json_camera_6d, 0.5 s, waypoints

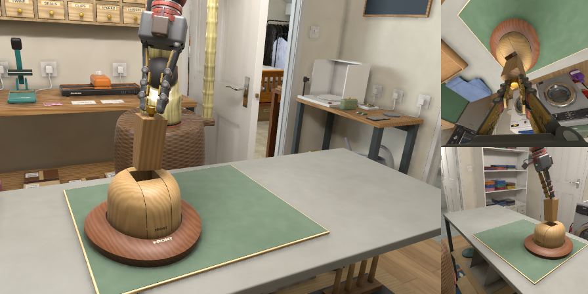R -139 -92 738, -14 99 -4, 99 14 2, 20. Base. Camera 453, 6 -95 -32
{"arm": {"position": [-0.139, -0.092, 0.738], "rotation": [-0.030, 0.038, 0.999, 0.990, 0.142, 0.025], "gripper": 0.020}, "base": [0.000, 0.000, 0.000]}

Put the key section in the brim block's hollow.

{"arm": {"position": [-0.144, -0.087, 0.737], "rotation": [-0.031, 0.044, 0.999, 0.988, 0.150, 0.024], "gripper": 0.011}, "base": [0.000, 0.000, 0.000]}
